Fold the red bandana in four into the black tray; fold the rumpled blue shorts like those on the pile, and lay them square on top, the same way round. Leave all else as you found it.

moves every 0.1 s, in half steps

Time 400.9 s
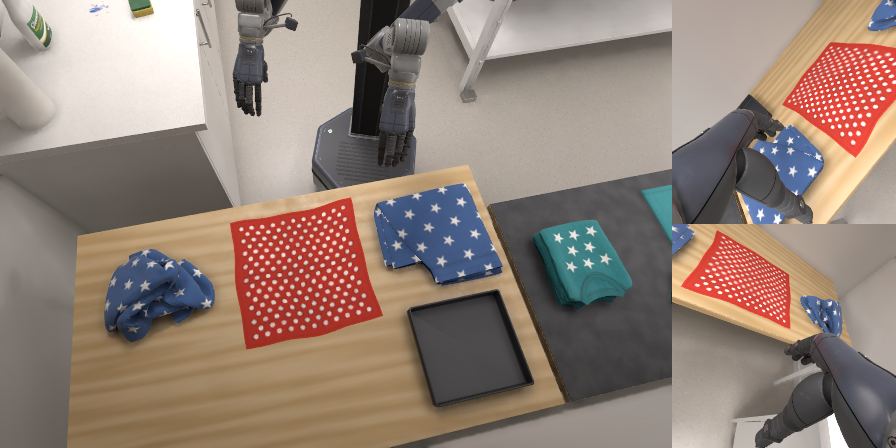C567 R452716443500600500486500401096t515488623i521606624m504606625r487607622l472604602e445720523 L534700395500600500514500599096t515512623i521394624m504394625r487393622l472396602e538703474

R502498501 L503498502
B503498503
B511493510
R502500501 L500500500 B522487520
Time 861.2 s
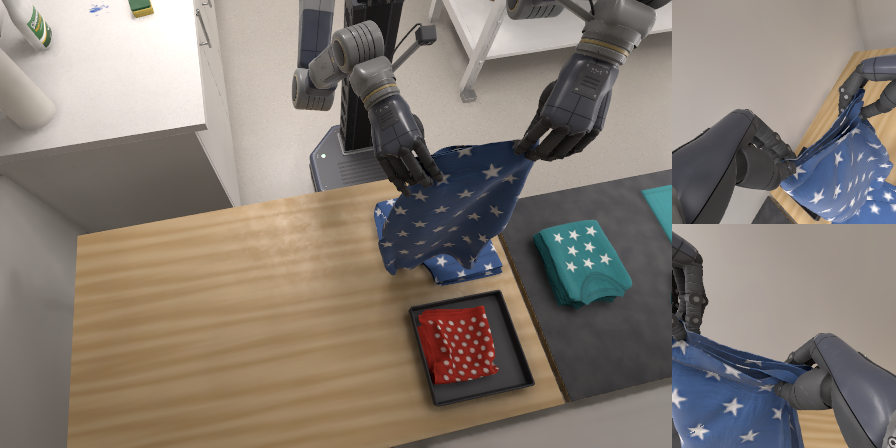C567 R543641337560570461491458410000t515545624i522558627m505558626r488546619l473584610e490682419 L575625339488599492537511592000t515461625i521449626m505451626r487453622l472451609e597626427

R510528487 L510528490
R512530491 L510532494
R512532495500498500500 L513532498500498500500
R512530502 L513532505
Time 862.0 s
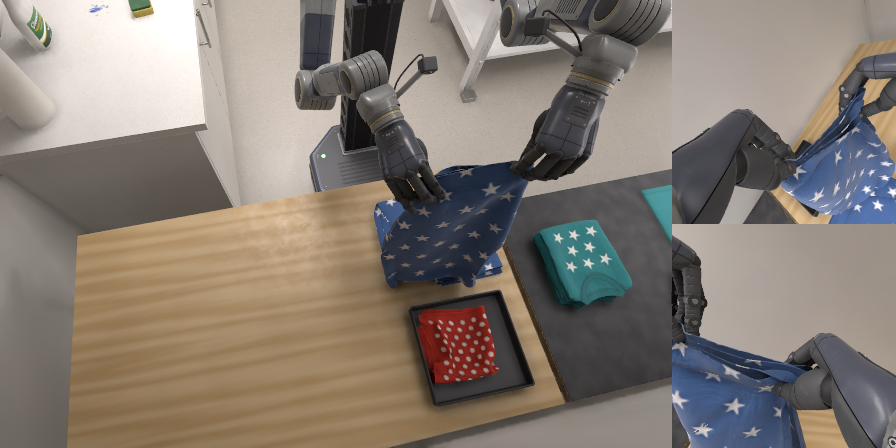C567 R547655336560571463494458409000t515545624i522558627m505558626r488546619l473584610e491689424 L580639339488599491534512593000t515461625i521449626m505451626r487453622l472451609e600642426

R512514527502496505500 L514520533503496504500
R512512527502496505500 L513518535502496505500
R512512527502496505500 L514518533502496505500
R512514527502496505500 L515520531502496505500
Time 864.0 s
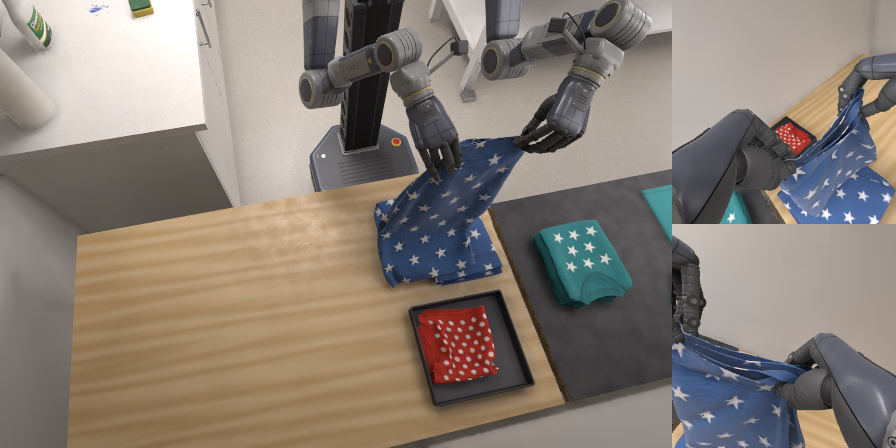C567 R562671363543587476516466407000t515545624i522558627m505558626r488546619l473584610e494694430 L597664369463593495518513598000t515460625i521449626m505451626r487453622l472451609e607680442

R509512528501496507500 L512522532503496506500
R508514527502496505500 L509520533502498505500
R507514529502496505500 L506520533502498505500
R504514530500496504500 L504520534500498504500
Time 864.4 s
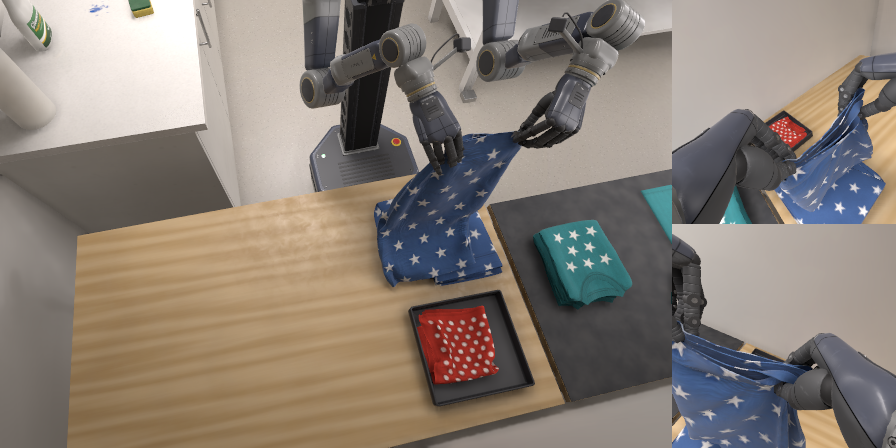C567 R564674368539589478520468407000t515545624i522558627m505558626r488546619l473584610e495696433 L599668376459591495515512598000t515460625i521449626m505451626r487453622l472451609e607686447

R501514531500498504500 L502522533500498504500
R499514531 L500520532501498503500
R500514532499498502500 L499520534501498503500
R499516531498498503500 L499520534
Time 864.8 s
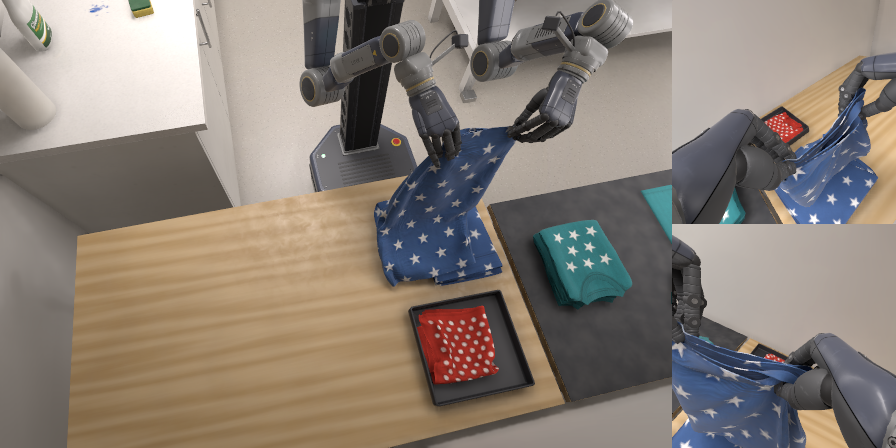C567 R564678375538590478522468408000t515545624i522558627m505558626r488546619l473584610e494699437 L599673383456590494513513598000t515460625i521449626m505451626r487453622l472451609e605692453

R496516532 L498518533499500502500
R495514529501498503500 L497516530
R495510525 L497514526
R496508519 L496510519
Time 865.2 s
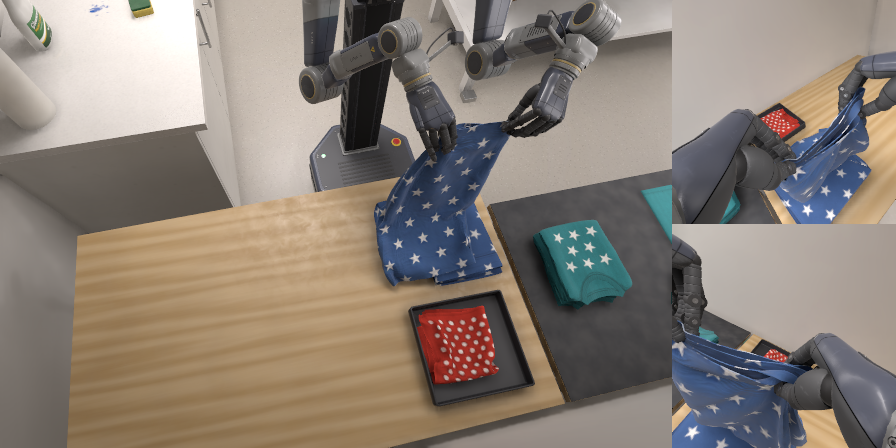C567 R564681380536591478524468408000t515545624i522558627m505558626r488546619l473584610e494702442 L599677388455589494512513598000t515460625i521449626m505451626r487453622l472451609e604697458

R498506512 L497506514
L498502508499500502500
R498498503
hold
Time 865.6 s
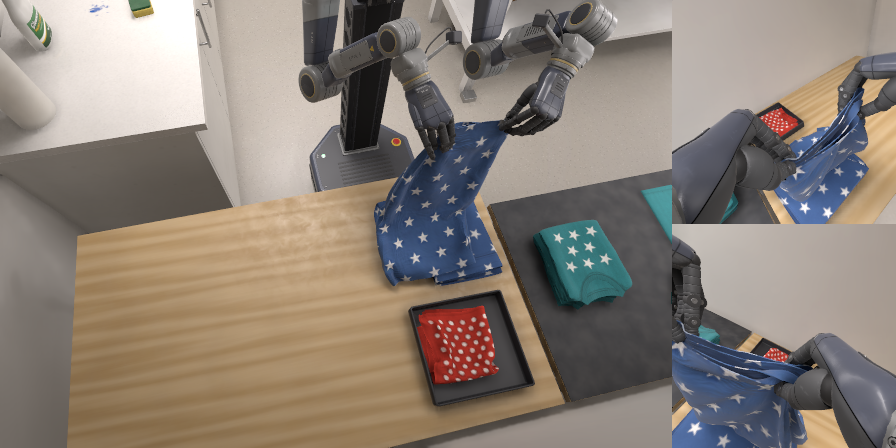C567 R563682382536591478524468408000t515545624i522558627m505558626r488546619l473584610e493703444 L598678390455589493512514598000t515460625i521449626m505451626r487453622l472451609e604698460

hold
hold
hold
L497498501
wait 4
R499500506 L499500506
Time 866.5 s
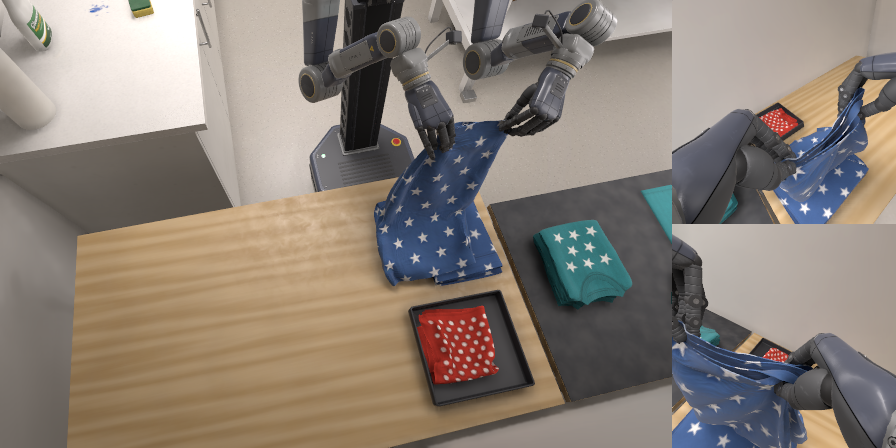C567 R563682382536591478524468408000t515545624i522558627m505558626r488546619l473584610e493703444 L598678390455589493512514598000t515460625i521449626m505451626r487453622l472451609e604698459

R499500511 L499500511501498498500
R497500517499498497500 L496498519
R496502523 L495498525499498497500
R494504527499498497500 L495498529497498496500
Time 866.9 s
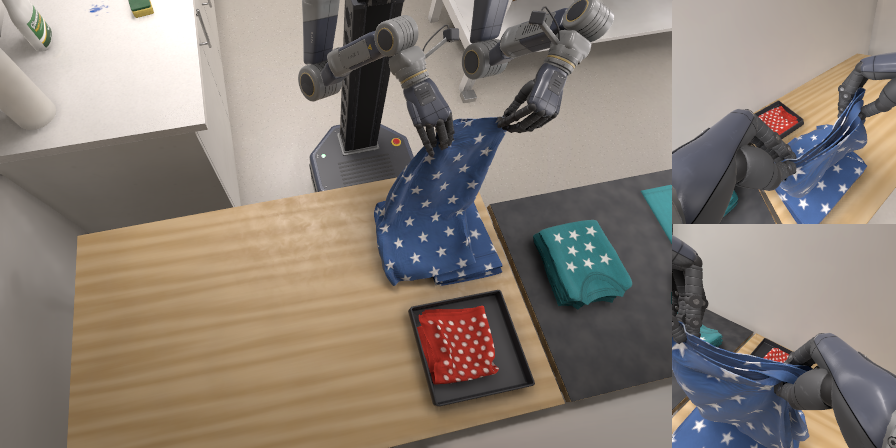C567 R563683385537590478524468408000t515545624i522558627m505558626r488546619l473584610e493704447 L598678393456590493511513599000t515460625i521449626m505451626r487453622l472451609e603699461

R494504531499498497500 L493498533497498496500
R496504532500498496500 L494498536500498496500
R496502532498498495500 L494498536500498496500
R494504531497496496500 L495500534500498496500
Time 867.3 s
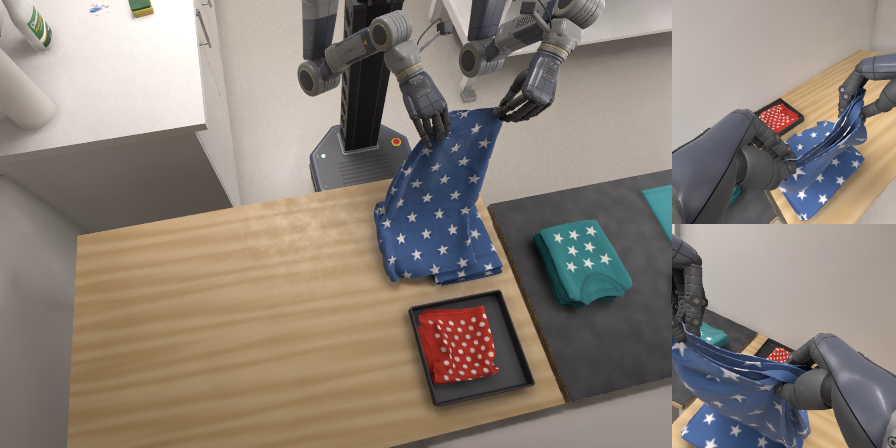C567 R562684391541589478524466409000t515545624i522558627m505558626r488546619l473584610e492707454 L596678400459591491510514599000t515460625i521449626m505451626r487453622l472451609e602701465

R494504531499496497500 L495500534500498496500
R496504528 L497498530
R498502524499498497500 L497498526499498497500
R499502518 L498500520
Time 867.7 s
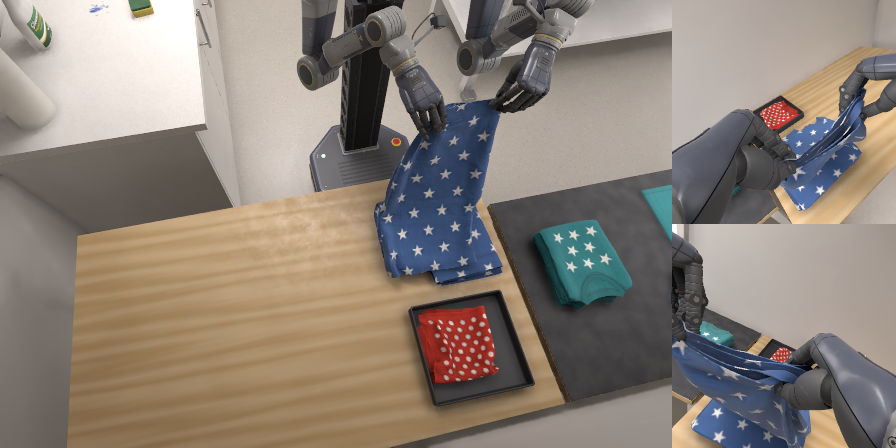C567 R562685397543588478526465410000t515545624i522558627m505558626r488546619l473584610e491709461 L596679406462592490508514599000t515460625i521449626m505451626r487453622l472451609e602703468

R498500512501500498500 L497500514
hold
R498500503
hold
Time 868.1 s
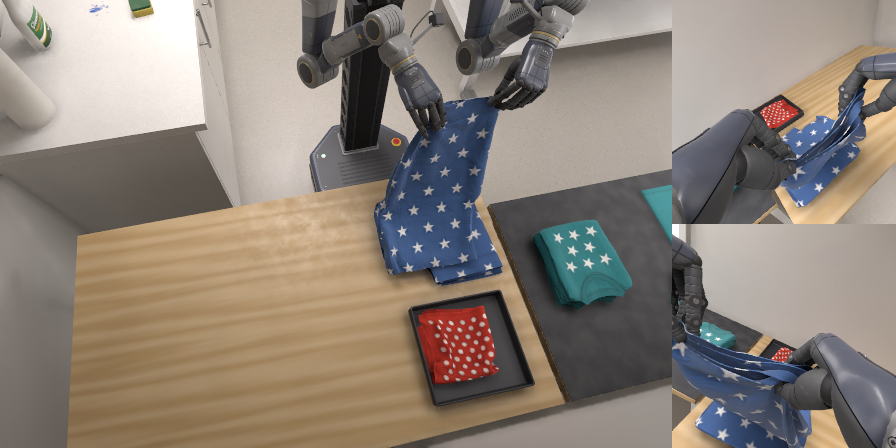C567 R562685398543588479525465410000t515545624i522558627m505558626r488546619l473584610e491709463 L595679407462592491508514599000t515460625i521449626m505451626r487453622l472451609e602703469

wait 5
L501498503500498500500
hold
hold
hold
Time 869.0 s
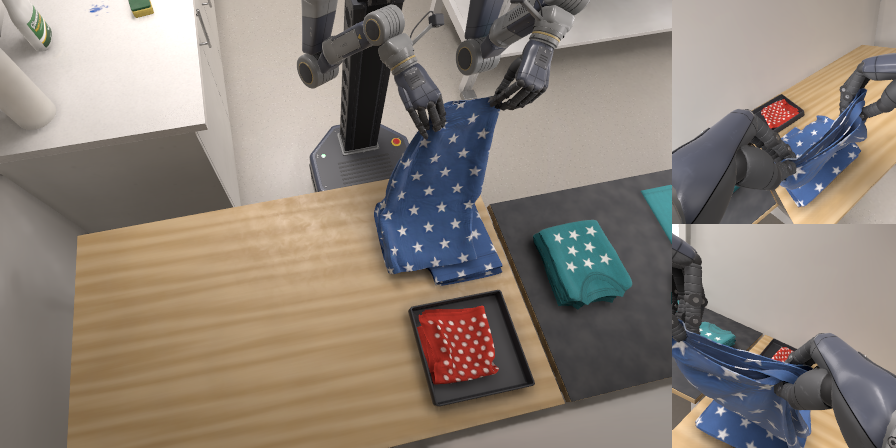C567 R562685398543588479525465410000t515545624i522558627m505558626r488546619l473584610e491709463 L596679407462592490508514599000t515460625i521449626m505451626r487453622l472451609e602703469

R497498505 L497498505
R498500508 L497500510
R495502513 L495502513
R495504518 L495504518
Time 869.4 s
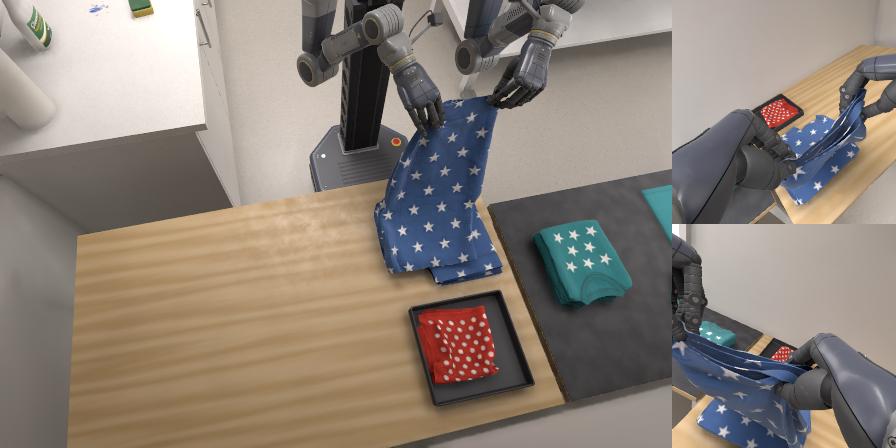C567 R561686400543588479525466410000t515545624i522558627m505558626r488546619l473584610e491710465 L595679409462592490508514599000t515460625i521449626m505451626r487453622l472451609e601704470

R493506521498498499500 L493506521
R491506525 L491506525
R490506526 L490508526
R491506525 L493508526
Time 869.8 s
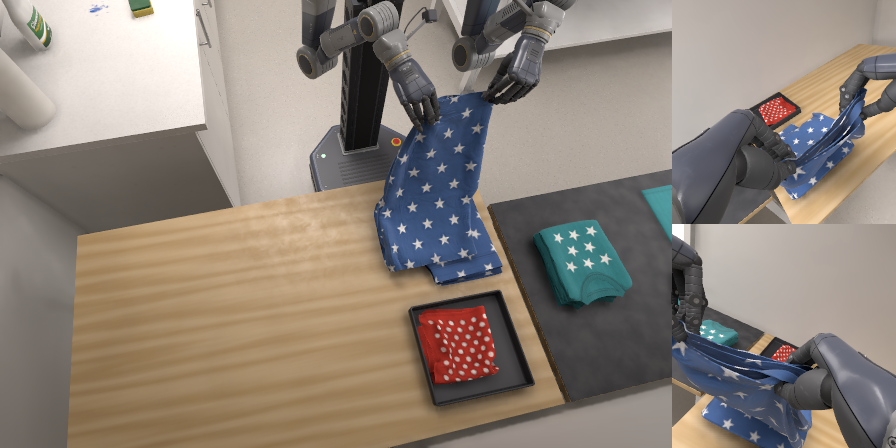C567 R559687404544587479526465410000t515545624i522558627m505558626r488546619l473584610e490711473 L593681414462592490508514599000t515460625i521449626m505451626r487453622l472451609e600706475

R491508525 L493508526
R492506523499500502500 L492506523
R493506521 L493506521499500502500
R494506519 L494506519
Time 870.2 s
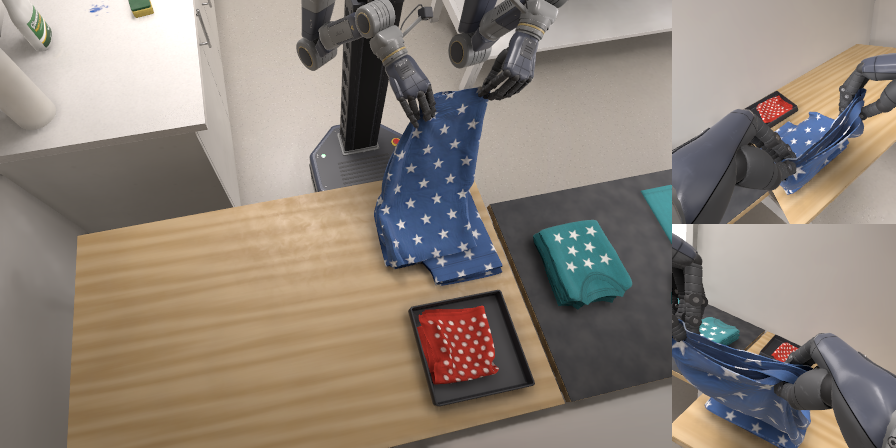C567 R558689409543587478526464410000t515545624i522558627m505558626r488546619l473584610e490711481 L592683418461592490507514599000t515460625i521449626m505451626r487453622l472451609e599708480

R496504516 L497504514
R497502510 L497502510
R497500505
hold
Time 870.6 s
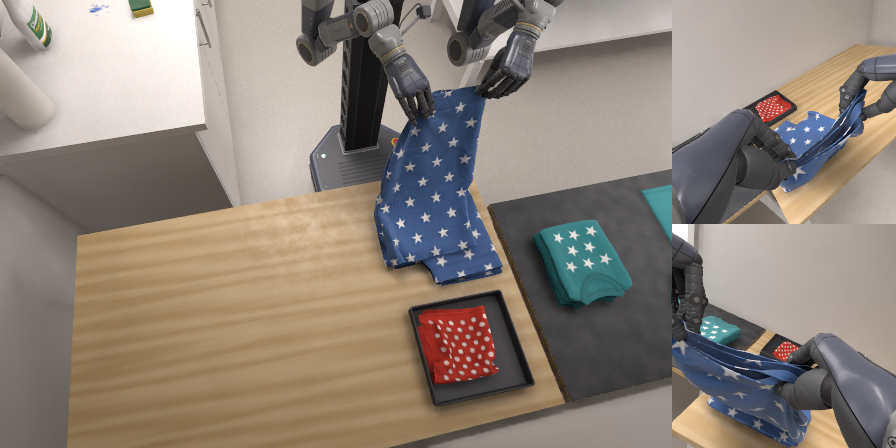C567 R557690410543587478526465410000t515545624i522558627m505558626r488546619l473584610e490710485 L591684420461592490507514599000t515460625i521449626m505451626r487453622l472451609e598708482

hold
hold
L500498504
hold
B501500500
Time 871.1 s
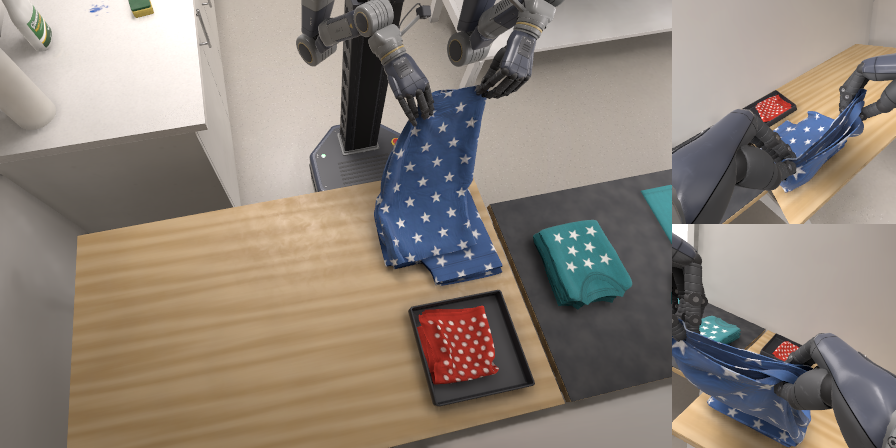C567 R557690410543587478526465410000t515545624i522558627m505558626r488546619l473584610e490710485 L591683420461592490507514599000t515460625i521449626m505451626r487453622l472451609e598708482

B507500500
B520500500
B533500500
B543500500
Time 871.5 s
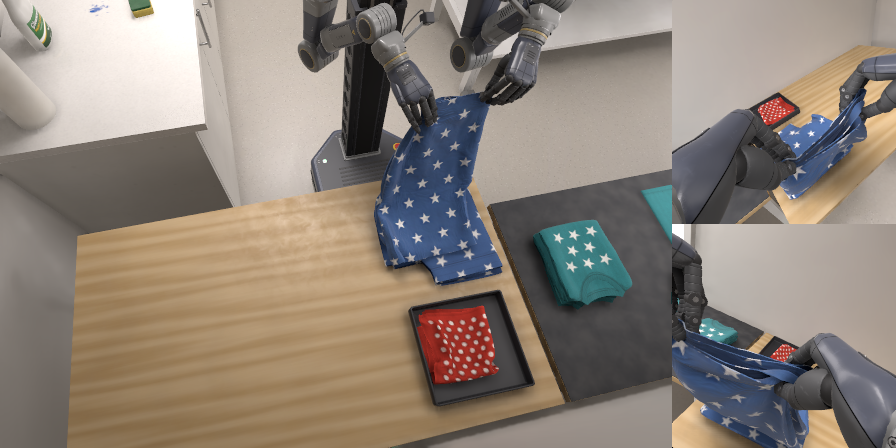C567 R559689402543587478526464410000t515545624i522558627m505558626r488546619l473584610e492710477 L593683412461592489507515599000t515460625i521449626m505451626r487453622l472451609e600708475

B548500500
B549500500
B545500500
B536500500
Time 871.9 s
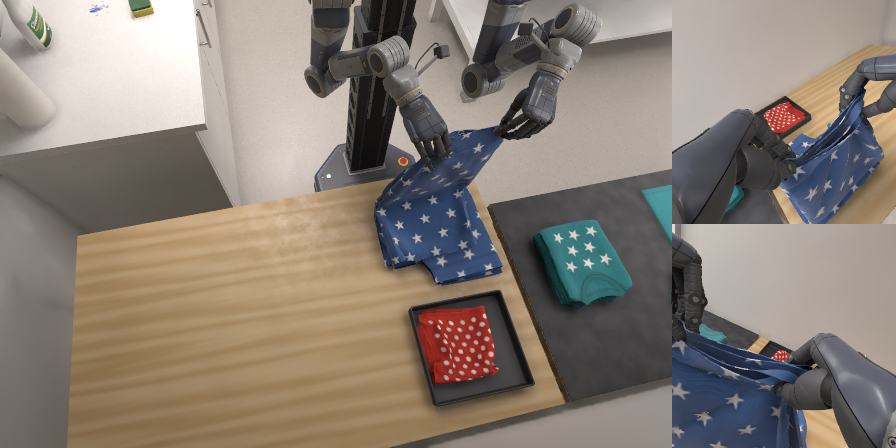C567 R564690379543588479526465410000t515545624i522558627m505558626r488546619l473584610e496710457 L599684389461592490508514599000t515460625i521449626m505451626r487453622l472451609e605708454

B523500500
B510500500
hold
hold
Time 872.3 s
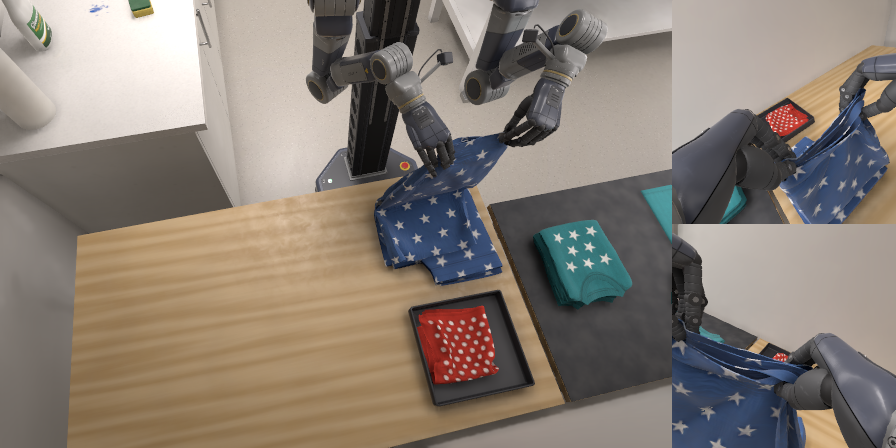C567 R565690377543587478526465410000t515545624i522558627m505558626r488546619l473584610e498710451 L599683386461592490508514599000t515460625i521449626m505451626r487453622l472451609e606708448

hold
hold
hold
hold
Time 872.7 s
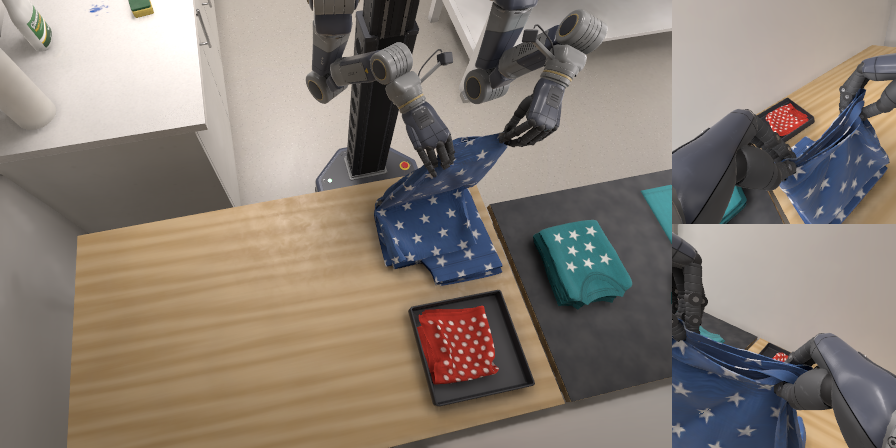C567 R565690376543588478526465410000t515545624i522558627m505558626r488546619l473584610e498710451 L599684386461592490507514599000t515460625i521449626m505451626r487453622l472451609e606708448

L498498503
hold
hold
hold
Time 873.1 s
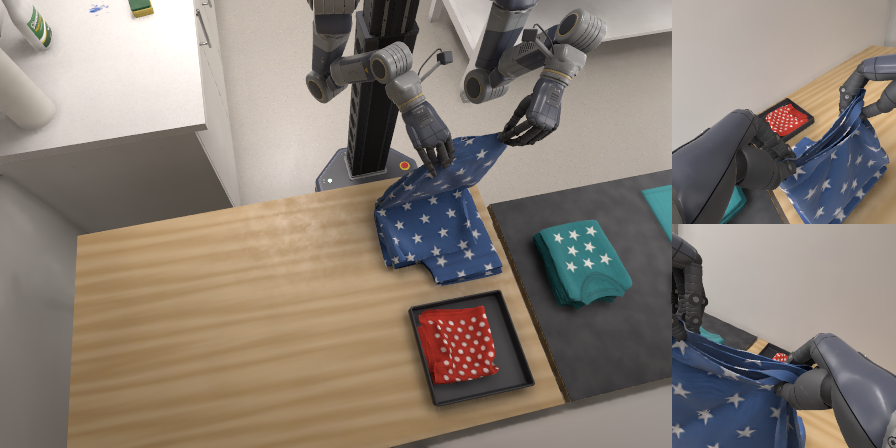C567 R565690377543587478526465410000t515545624i522558627m505558626r488546619l473584610e498710451 L599683386461592490507514599000t515460625i521449626m505451626r487453622l472451609e606708448

hold
hold
hold
R500502500 L500502500
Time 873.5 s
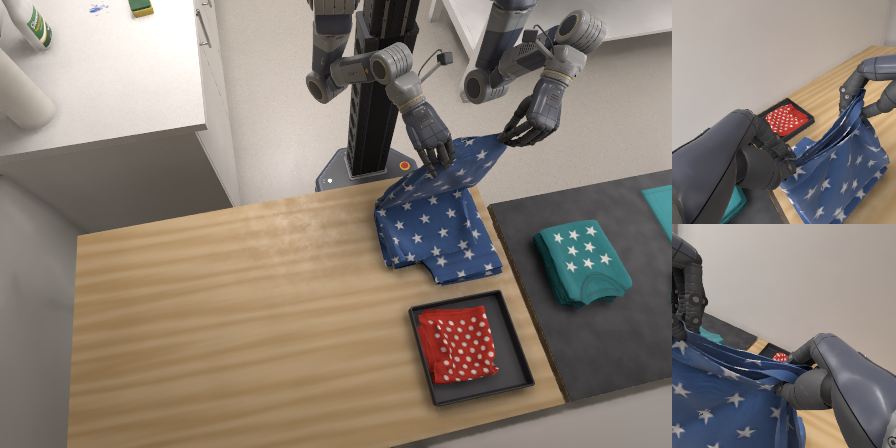C567 R565690376543587478526465410000t515545624i522558627m505558626r488546619l473584610e498710451 L599684386461592490507514599000t515460625i521449626m505451626r487453622l472451609e606708448

R500506496502500501500 L501506494502500501500
R501510489503502504500 L502514488503502504500
R502512485504502505500 L504518481503502504500
R504518481504502505500 L506524478504502505500
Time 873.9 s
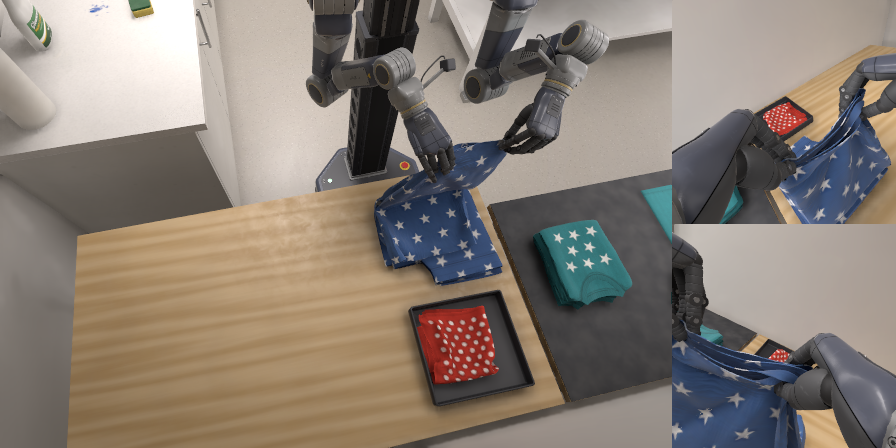C567 R566693373541589480526468409000t515545624i522558627m505558626r488546619l473584610e498711448 L600687382459591492508512599000t515460625i521449626m505451626r487453622l472451609e606708449

R504522477504502505500 L507526476504502505500
R506522478506502506500 L507528474506502506500
R506520478506502506500 L507528472506502506500
R506522478507502504500 L507528472507502504500
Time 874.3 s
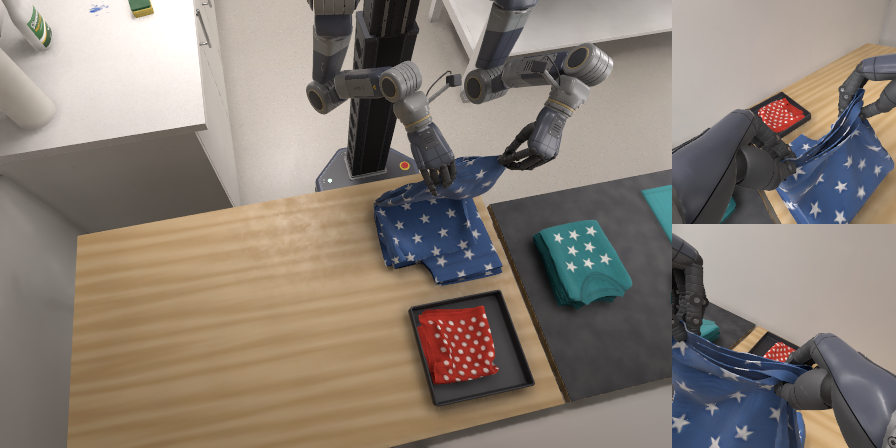C567 R567697369537591483526472408000t515545624i522558627m505558626r488546619l473584610e498711442 L601693377455589497510508599000t515460625i521449626m505451626r487453622l472451609e606708448

R504522477507502504500 L507526472505502503500
R505522475507502504500 L506526473507502504500
R505522475507502504500 L506528473507502504500
R505522475507502504500 L507526472507500504500
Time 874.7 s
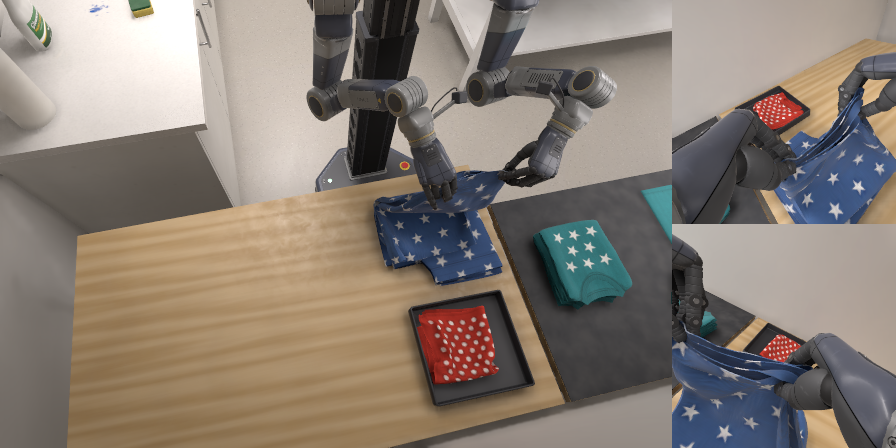C567 R568703362534593488525479406000t515545624i522558627m505558626r488546619l473584610e499710436 L603700370452588504512502599000t515460625i521449626m505450627r487453622l472451609e607708445

R506522473507502504500 L507526472507500504500
R506522473509502505500 L507526472507500504500
R506522473509502505500 L508526470507500504500
R506522473507502504500 L508524470507502504500
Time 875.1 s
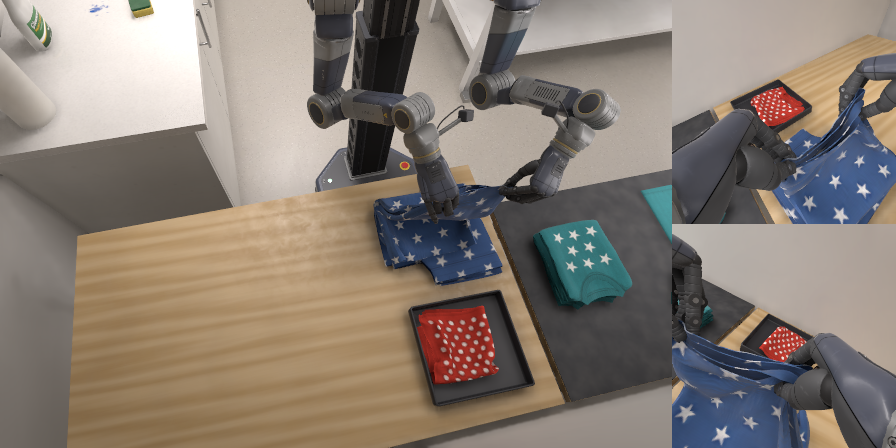C567 R569709356530595494524486404000t515545624i522558627m505558626r488546619l473584610e499709428 L605706363449586509512497599000t516460624i521448626m505450627r487453622l472451609e608706442

R506522473508500502500 L507526472508502502500
R505522475508500502500 L506526473508500502500
R505524475509502505500 L506528473510500503500
R507526476509502505500 L506530473510500503500
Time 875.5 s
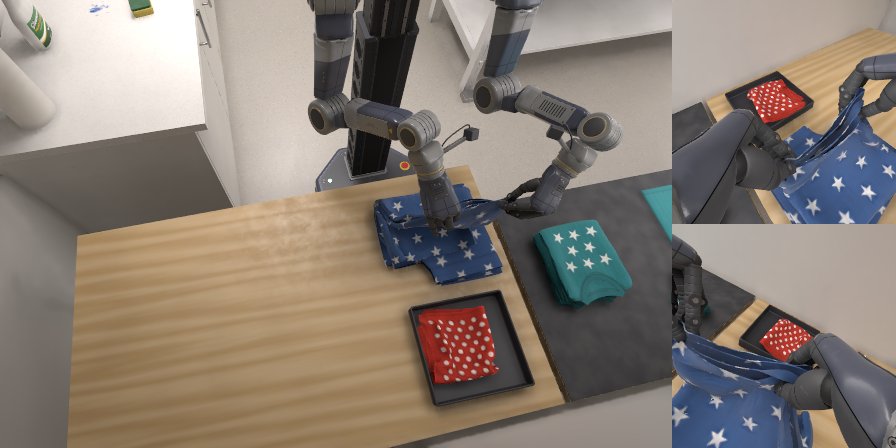C567 R571714350527596500524493403000t515545624i522558627m505558626r488546619l473584610e500708422 L606712357447583516513490599000t516460624i521448626m505450627r487453622l472451609e610704437

R506526478510500503500 L505530475510500503500
R503528479510500503500 L506532478510500503500
R503530479510502503500 L506532478510502503500
R505530480510502503500 L505532480510502503500
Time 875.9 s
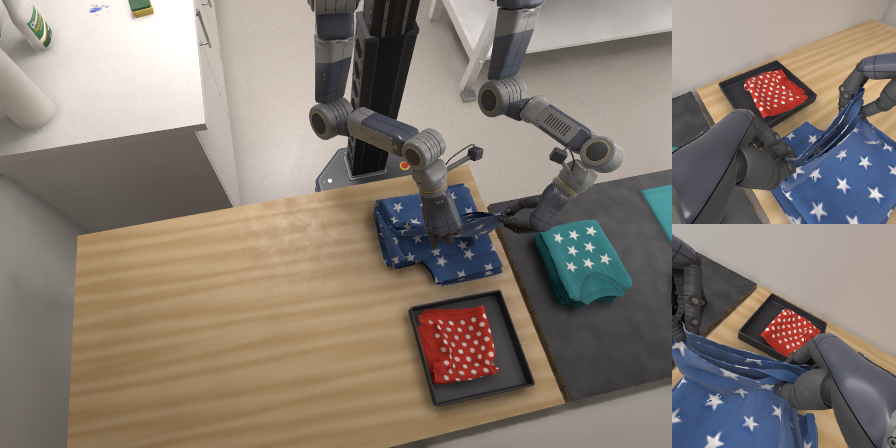C567 R572721345525597507523502403000t515545624i522558627m505558626r488546619l473584610e501706417 L607719351445580523515483597000t516460624i521448626m505450627r487453622l472451609e611701432

R505530482511500504500 L505532480510500503500
R504530484511500504500 L506534481510500503500
R503532483511502504500 L505536482511500504500
R503534483511502504500 L505536482511500504500
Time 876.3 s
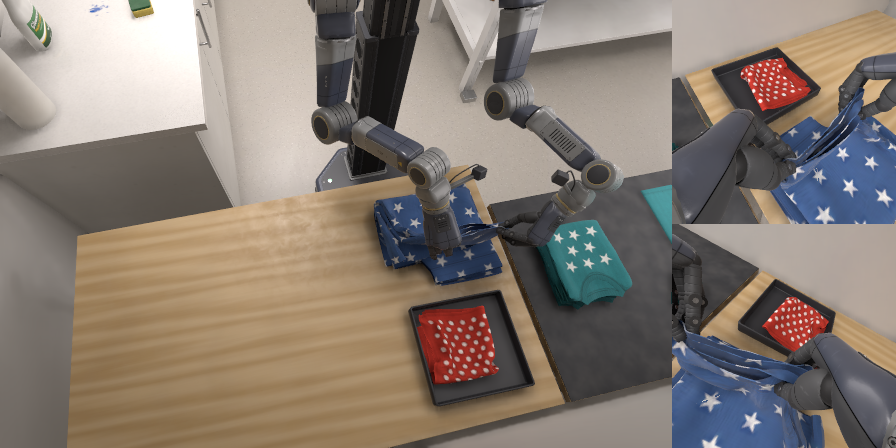C567 R573729341522596516523511403000t515545624i522558627m505558626r488546619l473584610e503704412 L608727347442576530516475595000t516460624i521448626m505450627r487453622l472451609e613698427

R504532484512500502500 L504534484511500501500
R504528489510500503500 L503530486511500501500
R502524492508500502500 L501526489508500502500
R500518496506500501500 L501518494506500501500
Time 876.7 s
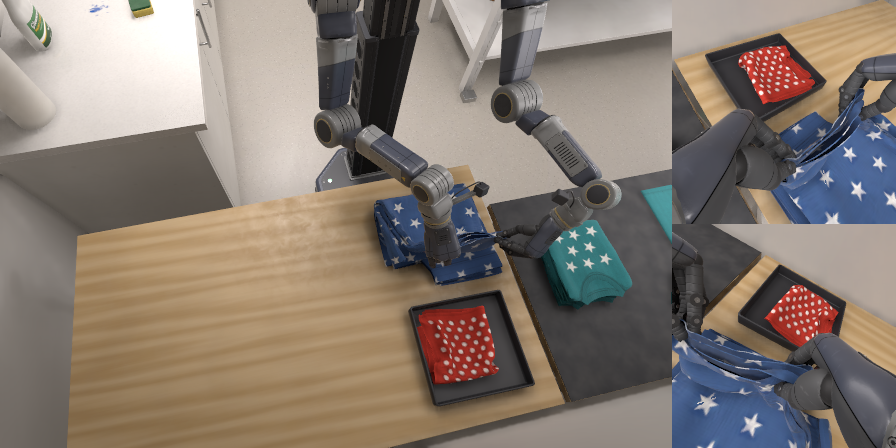C567 R574735339520595524522519404000t515545624i522558627m505558626r488546619l473584610e504702408 L609734344441572536517468593000t516460624i521448626m505450627r487453622l472451609e616694422

R500512496i497472487 L501512498
R500506500502500501500
R499500502
hold
hold
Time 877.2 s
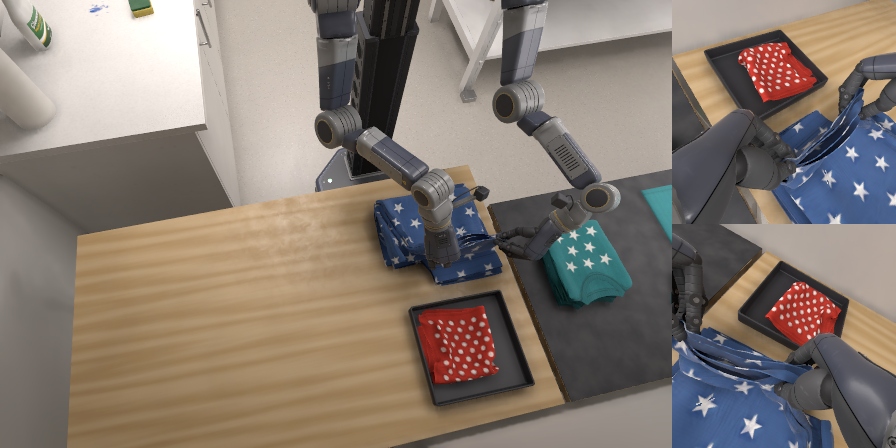C567 R574736338519595525522520405000t515545624i522558627m505558626r488546619l473584610e505701406 L609735344441572536517467593000t516460624i521448626m505450627r487453622l472451609e616693421

hold
hold
R499500502
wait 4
R498492503498500499500 L498492503
R497486505497500498500 L499486506498500499500
R498476508494500499500 L497476510497500498500
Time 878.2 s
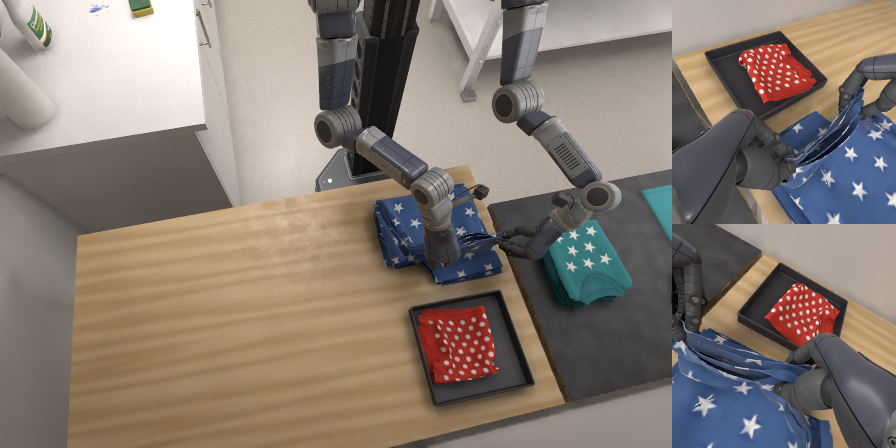C567 R574735338520595524522519404000t515545624i522558627m505558626r488546619l473584610e505701407 L609734344441573536516468593000t516460624i521448626m505450627r487453622l472451609e616694421

R496468511494500499500e490500501 L495466513494498499500
R496460516492500498500 L496458516492498498500
R495456518490498497500 L494454519490500497500
R494456519490498497500 L493452521490500497500
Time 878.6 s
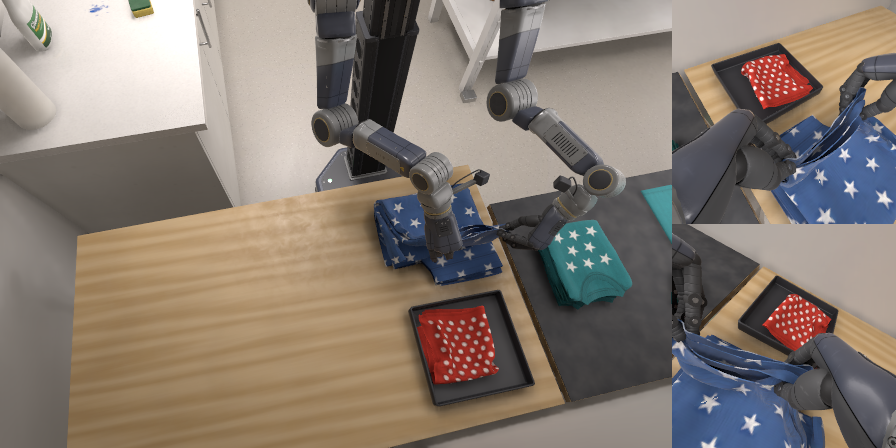C567 R573727341521596518523513404000t515545624i522558627m505558626r488546619l473584610e503702409 L609726347442576531515473595000t516460624i521448626m505450627r487453622l472451609e614697425

R494456519491498495500 L494452522490500497500
R494456522491498495500 L493454524490498497500
R493456524490500497500 L493454526492498498500
R494456527490500497500 L493456528492500498500
